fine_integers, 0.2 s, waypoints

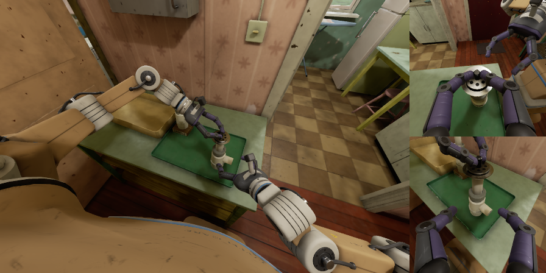R 346 24 195, 64 53 -56, 64 -77 0, 79, tips 0 -48 146, 0 47 146. L 420 96 242, -4 -86 -50, -100 5 -1, 10, tips 0 12 146, 0 -14 146. Base. Head 21 50. Camera 90 29 625, 60 23 -77, 36 -93 0
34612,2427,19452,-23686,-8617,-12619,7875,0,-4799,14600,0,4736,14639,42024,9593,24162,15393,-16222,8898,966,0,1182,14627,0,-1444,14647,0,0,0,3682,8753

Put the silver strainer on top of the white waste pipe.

34578,2477,19448,-23596,-8692,-12696,7882,0,-4793,14603,0,4741,14633,41973,9664,23235,15336,-16262,8866,0,0,624,14423,0,-596,14361,10,-53,-1,3647,8751
